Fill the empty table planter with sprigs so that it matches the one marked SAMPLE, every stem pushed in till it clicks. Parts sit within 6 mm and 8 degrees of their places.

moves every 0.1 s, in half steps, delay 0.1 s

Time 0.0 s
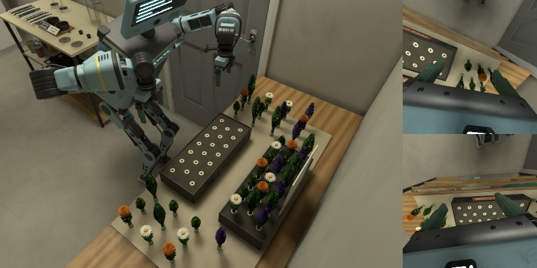C548 R452685444501600499546501589110e377637427 L525694509500600499547501588110e531653585

hold
R500494500 L500492500e504512496
R499478501e499486499 L497476500e508526489
R499460501499500499500e497472497 L497460500499500499500e508526483
R500448500e497460500 L500448500e503516480
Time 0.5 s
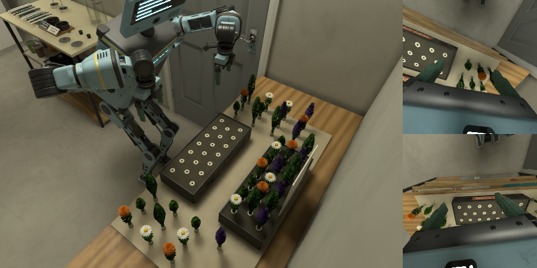C548 R452682444501600499546500589110e377635427 L525690509500600499547501588110e532656584

R500448500e497454503 L500448500e497508477
R500458500e500454503 L500460500e493506479
R501474499e500456500 L499476499e492504486
R501494499501500501500e501474499 L501496499501500501500e494506492
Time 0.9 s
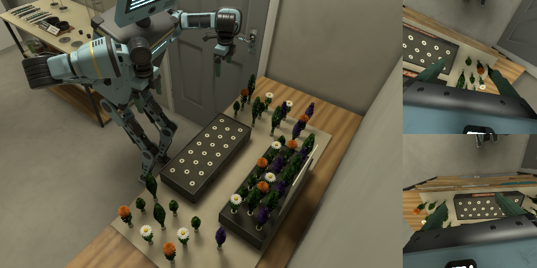C548 R452672444501600498546501589110e376626427 L525680509500600499546501589110e531658580

R501504499 L501506499
hold
hold
hold
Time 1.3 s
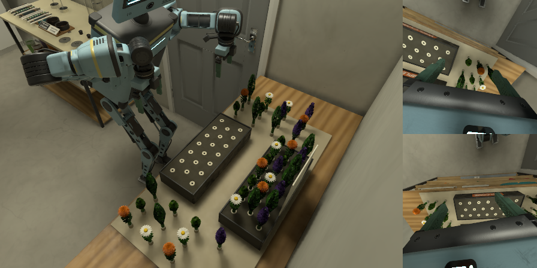C548 R452672444501600499546500589110e377623427 L525681509499600499546501589110e531659579

hold
R499500499
R496500496500504500500
R492498492500510500500
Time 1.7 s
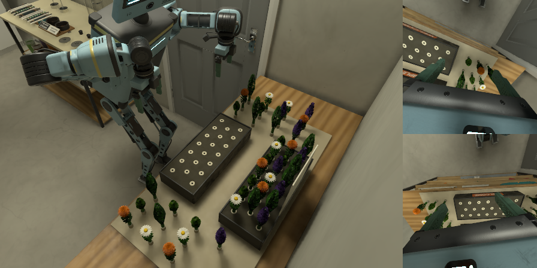C548 R452672444501600499546500589110e377623427 L525681509499600499546501589110e531659578

R490498487500514497500
R487500482500516497500e480508500
R482502479501520499500e476510501
R477500475500526497500e472516500
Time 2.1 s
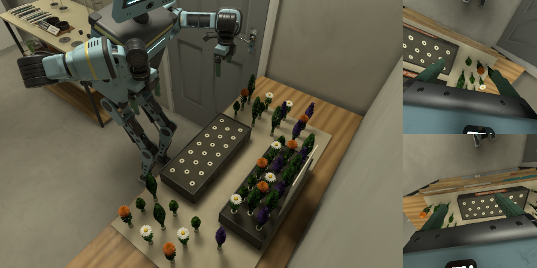C548 R449672440502600499555499583110e374625427 L525680509500600499546501589110e531659579

R475502472500530497500e467522499
R473504473503532497500e467524499
R472508472503534497500e466530497
R472510472504536496500e466534497
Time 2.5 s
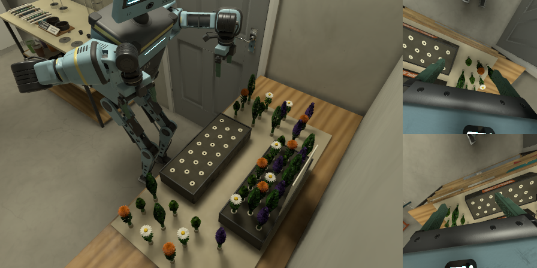C548 R444673435504600500573497568110e367629426 L525680509499600499547501589110e531659579

R472514475506538497500e467538496
R473518476507538499500e470542493
R476522479508538497500e473548493
R480524480510538499500
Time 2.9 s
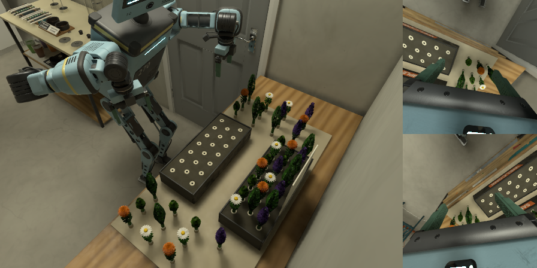C548 R438676429507600504589492545110e360638425 L525680509500600499546501589110e531659579

R483526486510538499500
R489528489510536501500e489552489
R494530494510536501500e499554487
R500530497508534503500e506552486
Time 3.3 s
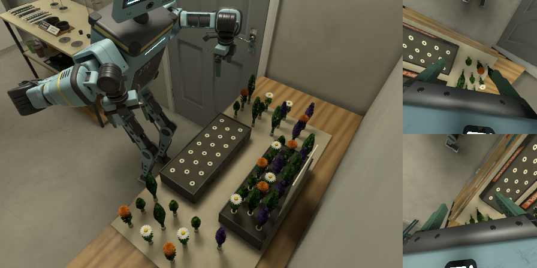C548 R435682426510599509598489518110e356649423 L525680509500600499546501589110e531659579

R506530500508530503500e513552484
R511528503510528504500e520548483
R517528508508526506500e525546480
R521524510506524506500
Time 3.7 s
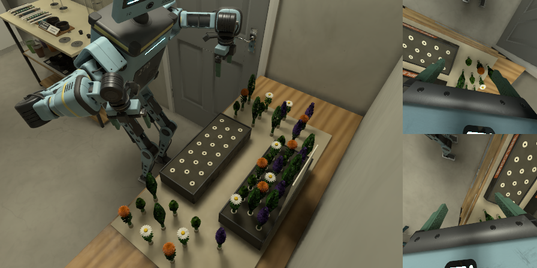C548 R436688426510598514599490494110e358660420 L525680509500600499546501589110e531659579

R524520513503522506500
R527516513501522507500e540530483 Le501500501
R528512514500520508500e542524483
R531508514497518508500e548514483
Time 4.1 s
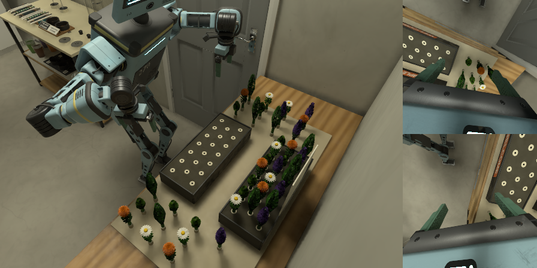C548 R441692429508599515597495478110e365668417 L525680509500600499546501589110e531659579

R530508516496516507500e544506487
R525504514494514506500e541502490
R524502513493514507500e538500490
R521500510492512506500e537498491
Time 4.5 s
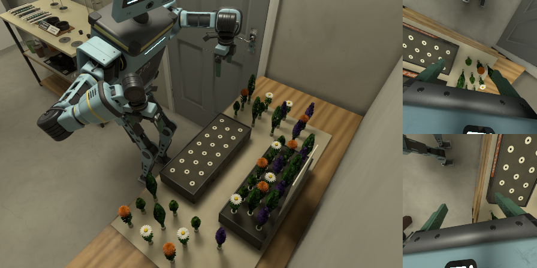C548 R448693432504599511594499466110e375670414 L525680509500600499546501589110e531658579

R521498510493512504500e533496493
R517496508493510504500e531496494
R516494507492508503500e527492496
R513496507492508503500e523490497
